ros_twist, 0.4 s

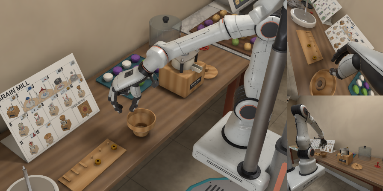R 470 276 159, 1 -1 -100, 78 62 0, 27, tips 21 42 177, 34 90 178, 9 91 178, -14 57 94, -30 55 84. Base. Camera -419 1211 1275, 50 -59 -63, -76 -65 1

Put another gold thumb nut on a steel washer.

twist: {linear: {x: -0.026, y: 0.111, z: -0.055}, angular: {x: -0.01, y: 0.00, z: 0.70}}
gripper: {position: 0.027}
thumb: {thumb_x: 0.000, thumb_y: 0.000, thumb_z: 0.000}
index: {index_x: 0.000, index_y: 0.000, index_z: 0.000}
middle: {middle_x: 0.000, middle_y: 0.000, middle_z: 0.000}
ring: {ring_x: 0.000, ring_y: 0.000, ring_z: 0.000}
little: {little_x: 0.000, little_y: 0.000, little_z: 0.000}
cmd_vel: {linear: {x: 0.000, y: 0.000}, angular: {z: 0.000}}
